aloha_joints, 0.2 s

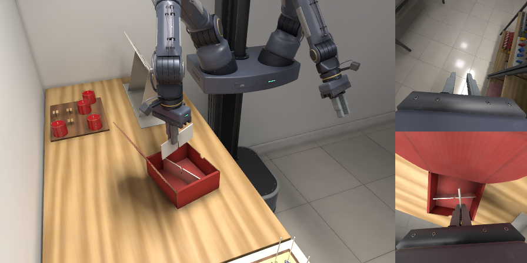R joints 30 38 5 75 -24 60 41, 504 -464 161, 0 0 -100, -84 -55 0, 2. L joints -56 58 -53 114 16 3 27, 520 145 150, 54 21 -82, 35 -94 0, 26. Torso joints 580. Base. Camera 1248 -635 726, -77 26 -58, 32 95 0
[-0.983, 1.011, -0.933, 1.996, 0.277, 0.046, 0.475, 0.23, 0.525, 0.670, 0.084, 1.308, -0.421, 1.043, 0.717, 0.02, 0.580, 0.000, 0.000, 0.000]

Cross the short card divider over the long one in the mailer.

[-0.984, 1.010, -0.934, 1.998, 0.277, 0.044, 0.475, 0.23, 0.503, 0.772, 0.068, 1.205, -0.415, 1.036, 0.764, 0.00, 0.580, 0.000, 0.000, 0.000]
